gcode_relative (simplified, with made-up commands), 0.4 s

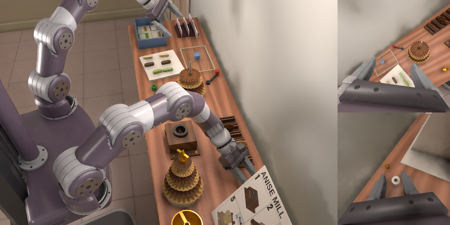R 582 -268 48, 29 -72 -63, -93 -37 0, 42. L 605 378 299, 58 -27 -77, -76 -52 -39, 94. Base. Camera 96 -701 1035, 27 63 -73, 90 -43 -3

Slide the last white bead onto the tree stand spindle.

T1 G91 G1 X-0.6 Y-0.8 Z-2.8 A0.0 B0.0 C-0.2 S41.9
T2 G91 G1 X-0.3 Y0.2 Z0.1
